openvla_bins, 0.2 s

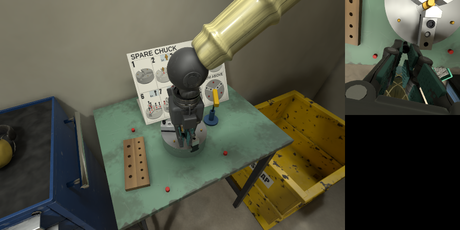R 35 66 535, 1 70 72, 98 -14 12, 11. Camera 582, -4 -70 -71

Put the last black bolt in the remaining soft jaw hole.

148 122 133 129 129 128 0
